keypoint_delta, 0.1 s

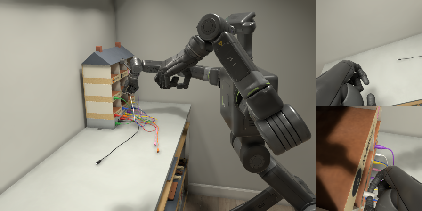R -219 428 1625, -56 82 -13, 29 34 89, 0, tips 15 37 106, 19 57 109, 6 46 62, -11 43 56, -22 42 50. L 44 201 805, 0 96 29, 100 0 -2, 10, tips 17 -29 106, 18 -65 108, 6 -43 74, -10 -40 66, -21 -39 59. Base. Camera 602, 0 30 95, 100 1 0

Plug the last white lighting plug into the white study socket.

R500499500501499495503502503t500499500i500501500m500500500r500500500l501500500 L499501500504499500495499500t499500500i500500500m500500500r500500499l500500499 B500500500
